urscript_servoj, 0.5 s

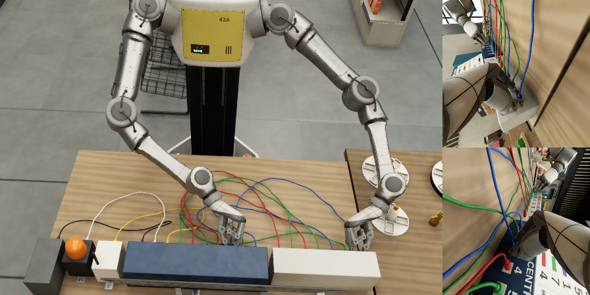R joints 62 22 -86 68 -6 -19 19, 777 92 50, 83 0 -56, 0 100 0, 1, tips 16 37 135, 17 60 136, 7 49 68, -11 47 60. L joints 42 58 -61 43 -21 43 9, 780 495 51, 83 7 -55, 1 99 13, 0, tips 17 -40 133, 17 -62 134, 7 -49 67, -11 -46 60. Torso joints 752. Base. Camera 1385 49 1246, -65 0 -76, -3 100 3
servoj([1.0902, 0.3753, -1.5051, 1.1921, -0.1094, -0.3281, 0.3342]) # right
rq_move(253) # right
set_thumb([0.016, 0.037, 0.135]) # right
set_index([0.017, 0.060, 0.136]) # right
set_middle([0.007, 0.049, 0.068]) # right
set_ring([-0.011, 0.047, 0.060]) # right
servoj([0.7388, 1.0067, -1.0619, 0.7566, -0.3634, 0.7532, 0.1560]) # left
rq_move(255) # left
set_thumb([0.017, -0.040, 0.133]) # left
set_index([0.017, -0.062, 0.134]) # left
set_middle([0.007, -0.049, 0.067]) # left
set_ring([-0.011, -0.046, 0.060]) # left
set_torso([0.752])
set_base([0.000, 0.000, 0.0000])

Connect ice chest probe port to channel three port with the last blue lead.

servoj([1.0851, 0.3832, -1.4994, 1.2098, -0.1195, -0.3407, 0.3338]) # right
rq_move(246) # right
set_thumb([0.016, 0.035, 0.135]) # right
set_index([0.017, 0.062, 0.136]) # right
set_middle([0.007, 0.048, 0.068]) # right
servoj([0.7285, 1.0151, -1.0524, 0.7794, -0.3643, 0.7394, 0.1537]) # left
rq_move(252) # left
set_thumb([0.017, -0.039, 0.132]) # left
set_index([0.017, -0.063, 0.134]) # left
set_base([0.000, 0.000, -0.0005])
